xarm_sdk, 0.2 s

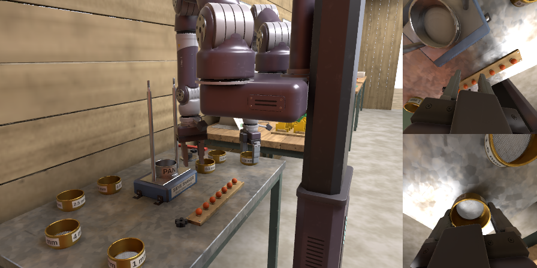R 214 -392 787, 0 0 -100, 81 -58 0, 81. L 260 4 885, -7 1 -100, -70 -71 4, 42. Base. Camera -226 785 1210, 49 -84 -24, -87 -50 -2
right.set_servo_cartesian([213.7, -392.2, 786.8, -179.9, -0.2, 54.4])
right.set_gripper_position(737)
left.set_servo_cartesian([260.4, 3.6, 884.9, 177.6, 3.2, -44.9])
left.set_gripper_position(382)
base.move(0.0, 0.0, 0.0)

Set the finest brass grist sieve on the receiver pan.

right.set_servo_cartesian([214.1, -392.2, 787.2, -179.9, -0.2, 54.4])
right.set_gripper_position(633)
left.set_servo_cartesian([250.7, 3.8, 884.5, 177.1, 4.1, -42.8])
left.set_gripper_position(291)
base.move(-0.2, 0.0, 0.0)
